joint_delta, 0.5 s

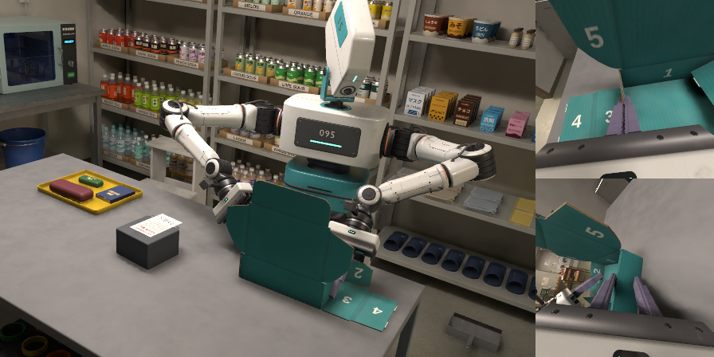R joints 95 52 -109 111 -115 17 98, 558 -65 52, 54 67 -51, -8 -57 -82, 42. L joints 106 41 -119 109 -134 50 81, 611 154 21, 71 -12 -70, -18 -98 0, 2. Torso joints 308. Base. Camera 1672 304 718, -89 -28 -37, -34 94 9

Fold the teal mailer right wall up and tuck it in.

R510464481485489546511498 L507497492497505490499501 T498 B500500500
